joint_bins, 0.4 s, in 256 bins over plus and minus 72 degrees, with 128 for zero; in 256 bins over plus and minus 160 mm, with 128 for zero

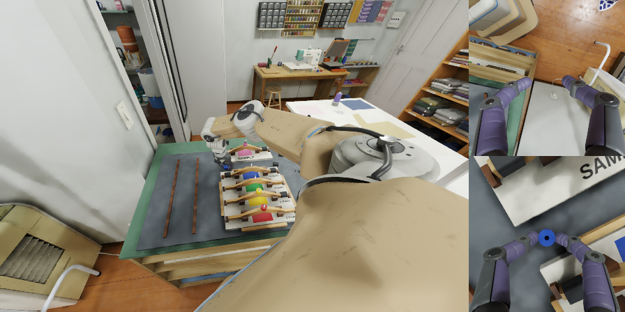R joints 79 27 -122 43 -57 0 -84, 493 -465 29, 10 -29 -95, -94 -33 0, 20, tips 0 -19 146, 0 18 147. L joints 110 34 -109 109 -77 13 51, 375 249 228, -1 0 -100, 39 92 0, 41, tips 0 29 146, 0 -29 146. Torso joints 636. Base. Head -48 43. Camera 73 -62 651, 48 -55 -68, -75 -67 0

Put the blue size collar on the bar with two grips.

128 128 128 128 128 128 128 3 128 137 123 128 112 119 128 128 128 128 128 128 128 83 128 128 128 128 128 128 128 128 128 128 128 128
